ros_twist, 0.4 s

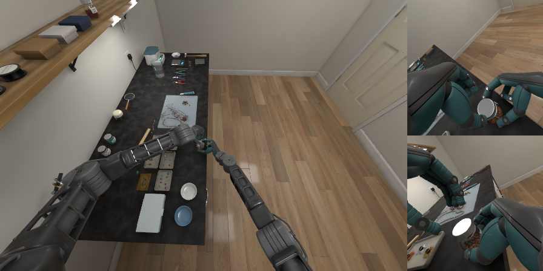R 620 129 29, 0 91 -42, 100 1 1, 41, tips 14 19 124, 24 75 126, 7 76 126, -10 43 55. L 619 138 104, 1 0 -100, -99 16 -1, 48, tips 15 -15 124, 21 -78 126, 4 -79 125, -12 -79 121. Base. Head 13 57. Camera 229 16 771, 54 13 -84, 23 -97 0

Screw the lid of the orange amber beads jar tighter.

right_twist: {linear: {x: 0.000, y: 0.001, z: -0.004}, angular: {x: 0.00, y: 0.00, z: 0.00}}
right_gripper: {position: 0.027}
right_thumb: {thumb_x: -0.003, thumb_y: -0.036, thumb_z: 0.017}
right_index: {index_x: 0.002, index_y: 0.018, index_z: 0.007}
right_middle: {middle_x: 0.001, middle_y: 0.017, middle_z: 0.006}
right_ring: {ring_x: 0.000, ring_y: 0.000, ring_z: 0.000}
left_twist: {linear: {x: -0.008, y: 0.002, z: 0.032}, angular: {x: 0.00, y: 0.00, z: 0.00}}
left_gripper: {position: 0.048}
left_thumb: {thumb_x: 0.000, thumb_y: 0.000, thumb_z: 0.000}
left_index: {index_x: 0.000, index_y: 0.000, index_z: 0.000}
left_middle: {middle_x: 0.000, middle_y: 0.000, middle_z: 0.000}
left_ring: {ring_x: 0.000, ring_y: 0.000, ring_z: 0.000}
cmd_vel: {linear: {x: 0.000, y: 0.000}, angular: {z: 0.000}}
head: {pan: 0.00, tilt: 0.00}
